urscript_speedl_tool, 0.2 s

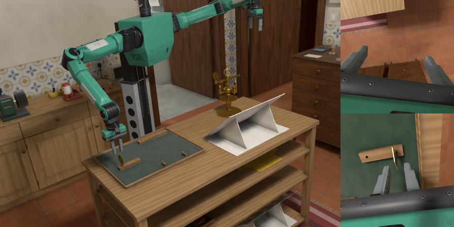R -339 791 1432, 1 100 0, -82 1 -57, 26. L 521 418 2247, 0 100 1, -28 -1 96, 110. Base. Camera 902, -4 40 92, 99 10 0

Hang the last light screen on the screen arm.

speedl(in_tool([0.001, -0.008, 0.001, 0.00, 0.00, 0.00]), a=5) # right
rq_move(194) # right
speedl(in_tool([0.000, 0.000, 0.000, 0.00, 0.00, 0.00]), a=5) # left
rq_move(0) # left
set_base([0.000, 0.000, 0.00])
